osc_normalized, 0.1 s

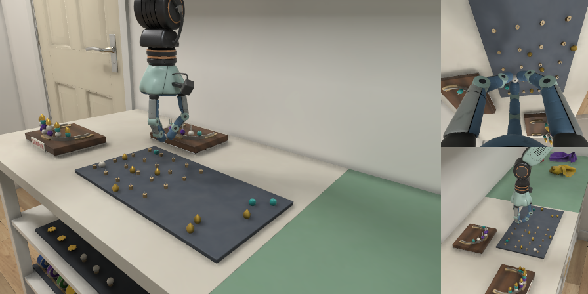R 479 95 89, 1 0 -100, -78 62 -1, 9, tips 0 -12 147, 12 6 146, -11 7 146. Base. Camera 57 -415 303, 72 60 -35, 65 -76 4

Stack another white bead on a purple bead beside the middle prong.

[0.114, 0.111, 0.023, -0.005, 0.002, 0.045, 1.00, 0.000, 0.000, 0.000, 0.000, 0.000, 0.000, 0.000, 0.000, 0.000, 0.000, 0.000, 0.000]
